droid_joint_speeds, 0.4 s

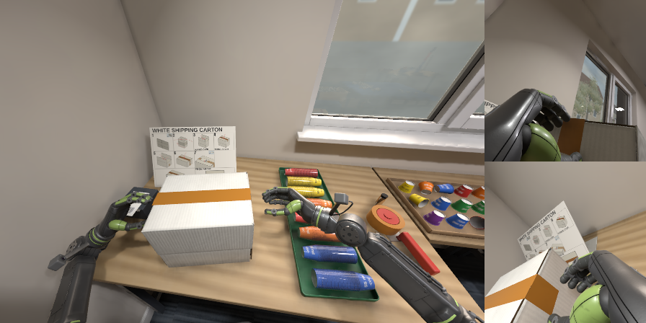R joints -1 48 -14 125 76 -28 56, 421 -113 203, 7 97 -21, 100 -8 -3, 45, tips 15 17 125, 21 77 125, 4 77 125, -13 78 122, -27 80 110. L joints 8 23 17 78 138 -85 -45, 423 263 198, -1 -100 2, -61 -1 -79, 45, tips 15 -17 124, 21 -77 125, 4 -77 125, -13 -78 122, -27 -80 109. Torso joints 416. Base. Head -5 38. Camera 107 -7 618, 79 -6 -61, -8 -100 0

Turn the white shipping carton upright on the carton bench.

[0.00, -0.04, -0.03, 0.02, -0.05, 0.01, 0.00, 0.52, 0.000, 0.000, 0.000, 0.000, 0.000, 0.000, 0.000, 0.000, 0.000, 0.000, 0.000, 0.000, 0.000, 0.000, 0.000, 0.00, 0.00, 0.00, 0.00, 0.00, 0.00, 0.00, 0.53, 0.000, 0.000, 0.000, 0.000, 0.000, 0.000, 0.000, 0.000, 0.000, 0.000, 0.000, 0.000, 0.000, 0.000, 0.000, 0.000, 0.000, 0.000, 0.000, 0.00, 0.00]
